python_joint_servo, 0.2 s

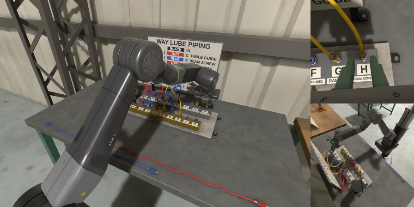R joints 11 53 50 11 44 -20, 812 -178 893, 55 3 -84, 6 -100 1, 24. Torso joints 350. Base. Camera 27 -307 1356, 74 42 -53, 49 -87 0
arm.servo_j([0.186, 0.932, 0.876, 0.184, 0.773, -0.347])
arm.gripper.move(0.024)
torso.move(0.350)
base.move(0.000, 0.000, 0.000)

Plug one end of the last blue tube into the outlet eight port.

arm.servo_j([0.186, 0.882, 0.854, 0.157, 0.856, -0.334])
